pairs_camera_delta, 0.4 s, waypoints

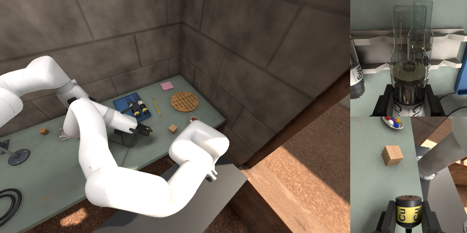R -146 63 651, 81 38 45, 35 31 -88, 31. L -445 -21 705, 16 66 73, 86 -46 23, 37. Camera 650, 0 -62 -78

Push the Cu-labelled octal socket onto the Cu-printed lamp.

R: position x=-35 y=-22 z=+2 rotation rx=-9.0 ry=-1.5 rz=-25.1 grip=-31 | L: position x=+47 y=-26 z=+0 rotation rx=+3.8 ry=+4.9 rz=-3.8 grip=-10
